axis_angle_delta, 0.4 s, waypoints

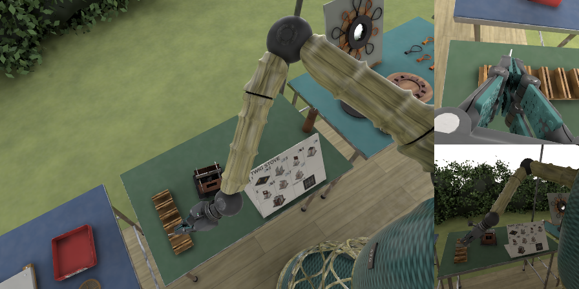R 701 107 130, 56 48 -67, 65 -76 0, 0. Base. Camera 438 225 1042, 29 -44 -85, -89 -44 -7

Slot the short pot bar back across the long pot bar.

position: 0.6 -6.0 2.6; rotation: -0.01 0.00 -1.00 26.4; gripper: 0.0
base: 0.0 0.0 0.0
